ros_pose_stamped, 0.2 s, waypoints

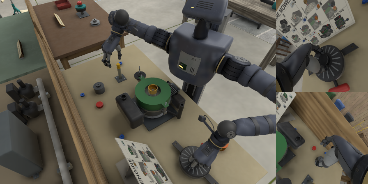R 400 -300 1072, 0 -1 -100, 100 -2 0, 63, tips 15 8 124, 24 85 125, 6 86 125, -10 40 66, -21 39 59. L 487 287 831, 0 0 -100, -98 20 0, 40, tips 15 -19 124, 24 -75 125, 6 -74 125, -10 -40 61, -21 -39 54. Base. Camera 837 272 1639, -47 -44 -76, -65 76 -4
right_pose: {position: {x: 0.4005, y: -0.3001, z: 1.0723}, orientation: {x: 0.715, y: 0.699, z: -0.001, w: 0.002}}
right_gripper: {position: 0.0632}
right_thumb: {thumb_x: 0.0152, thumb_y: 0.0075, thumb_z: 0.1243}
right_index: {index_x: 0.0237, index_y: 0.0855, index_z: 0.1252}
right_middle: {middle_x: 0.0060, middle_y: 0.0859, middle_z: 0.1254}
right_ring: {ring_x: -0.0099, ring_y: 0.0399, ring_z: 0.0656}
right_little: {little_x: -0.0210, little_y: 0.0387, little_z: 0.0593}
left_pose: {position: {x: 0.4865, y: 0.2866, z: 0.8313}, orientation: {x: 0.632, y: -0.775, z: -0.001, w: 0.002}}
left_gripper: {position: 0.0403}
left_thumb: {thumb_x: 0.0153, thumb_y: -0.0191, thumb_z: 0.1244}
left_index: {index_x: 0.0240, index_y: -0.0748, index_z: 0.1253}
left_middle: {middle_x: 0.0061, middle_y: -0.0738, middle_z: 0.1251}
left_ring: {ring_x: -0.0098, ring_y: -0.0401, ring_z: 0.0605}
left_little: {little_x: -0.0207, little_y: -0.0394, little_z: 0.0545}
base: {forward: 0.0000, left: 0.0000, turn_left: 0.000}

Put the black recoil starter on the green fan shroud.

right_pose: {position: {x: 0.4002, y: -0.3004, z: 1.0723}, orientation: {x: 0.715, y: 0.699, z: -0.001, w: 0.003}}
right_gripper: {position: 0.0633}
right_thumb: {thumb_x: 0.0154, thumb_y: 0.0075, thumb_z: 0.1242}
right_index: {index_x: 0.0237, index_y: 0.0852, index_z: 0.1246}
right_middle: {middle_x: 0.0060, middle_y: 0.0866, middle_z: 0.1255}
right_ring: {ring_x: -0.0099, ring_y: 0.0400, ring_z: 0.0658}
right_little: {little_x: -0.0207, little_y: 0.0387, little_z: 0.0593}
left_pose: {position: {x: 0.4860, y: 0.2858, z: 0.8552}, orientation: {x: 0.632, y: -0.775, z: -0.001, w: 0.002}}
left_gripper: {position: 0.0257}
left_thumb: {thumb_x: 0.0182, thumb_y: -0.0502, thumb_z: 0.1151}
left_index: {index_x: 0.0219, index_y: -0.0573, index_z: 0.1213}
left_middle: {middle_x: 0.0059, middle_y: -0.0594, middle_z: 0.1208}
left_ring: {ring_x: -0.0099, ring_y: -0.0403, ring_z: 0.0590}
left_little: {little_x: -0.0206, little_y: -0.0393, little_z: 0.0529}
